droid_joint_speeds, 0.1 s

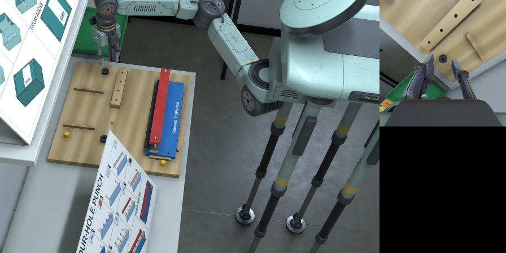R joints 59 103 -82 81 103 -100 -115, 771 -169 928, -1 1 -100, 66 75 0, 41. Torso joints 598. Base. Camera 483 1234 2311, -2 -64 -77, -99 -9 10

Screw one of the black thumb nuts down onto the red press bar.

[0.00, -0.11, -0.06, 0.04, -0.11, 0.06, -0.03, 0.66, 0.000, 0.000, 0.000, 0.00]
